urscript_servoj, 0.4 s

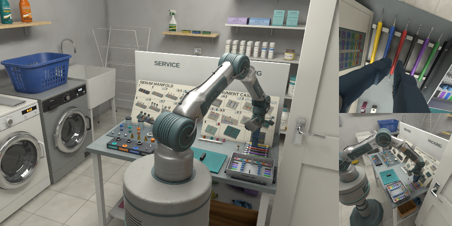R joints -6 57 77 -1 49 -113, 679 65 47, -4 -2 -100, -86 -50 4, 10. Torso joints 267. Base. Camera -596 -723 786, 59 71 -37, 77 -63 2
servoj([-0.1047, 0.9888, 1.3370, -0.0195, 0.8553, -1.9772])
rq_move(227)
set_torso([0.267])
set_base([0.000, 0.000, 0.0000])

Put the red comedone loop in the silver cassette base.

servoj([-0.1023, 1.0171, 1.3491, -0.0204, 0.8148, -1.9784])
set_base([0.000, 0.000, -0.0002])
